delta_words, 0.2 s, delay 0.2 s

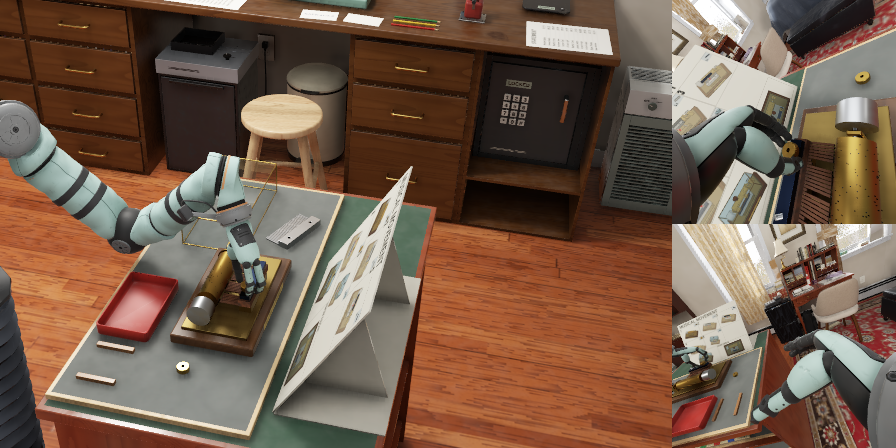R -531 881 825, 50 41 76, 81 11 -58, 81, tips 13 -10 103, 18 89 104, 3 90 105. L -130 993 1190, 0 100 2, -57 -1 82, 27, tips 13 -20 104, 18 -59 106, 3 -59 105. Base. Camera 1894, 2 58 81, 100 -4 0

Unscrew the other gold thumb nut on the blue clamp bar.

R right 0 L right 1 near 1 tipnear 1 cw 51 tipleft 1 open 1t500500500i500500500m501500500 B500500500
